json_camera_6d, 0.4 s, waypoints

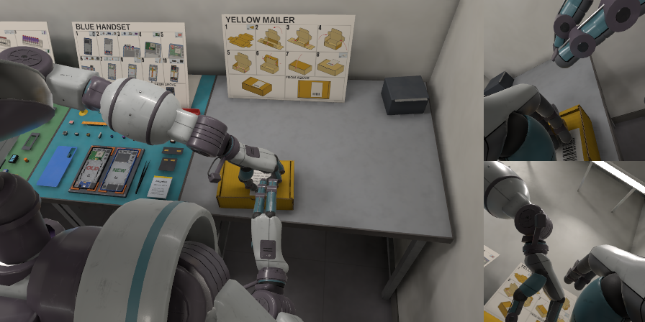R 63 119 952, 13 -42 90, -4 -91 -42, 116, tips 21 -10 153, 30 125 155, 6 126 155. L 56 68 1080, 10 59 80, -98 19 -1, 28, tips 20 -34 153, 30 -83 154, 6 -83 154. Base. Camera 986, -10 -60 -79
{"right": {"position": [0.063, 0.119, 0.952], "rotation": [-0.991, -0.017, 0.135, -0.042, -0.907, -0.419], "gripper": 0.116, "thumb": [0.021, -0.010, 0.153], "index": [0.030, 0.125, 0.155], "middle": [0.006, 0.126, 0.155]}, "left": {"position": [0.056, 0.068, 1.080], "rotation": [0.156, 0.782, -0.604, -0.982, 0.188, -0.011], "gripper": 0.028, "thumb": [0.020, -0.034, 0.153], "index": [0.030, -0.083, 0.154], "middle": [0.006, -0.083, 0.154]}, "base": [0.000, 0.000, 0.000]}

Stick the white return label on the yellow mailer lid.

{"right": {"position": [0.064, 0.118, 0.952], "rotation": [-0.991, -0.018, 0.136, -0.041, -0.907, -0.420], "gripper": 0.118, "thumb": [0.021, -0.013, 0.152], "index": [0.030, 0.130, 0.154], "middle": [0.006, 0.129, 0.155]}, "left": {"position": [0.059, 0.060, 1.093], "rotation": [0.157, 0.780, -0.605, -0.982, 0.188, -0.012], "gripper": 0.033, "thumb": [0.025, -0.030, 0.154], "index": [0.030, -0.083, 0.155], "middle": [0.006, -0.084, 0.155]}, "base": [0.000, 0.000, 0.000]}
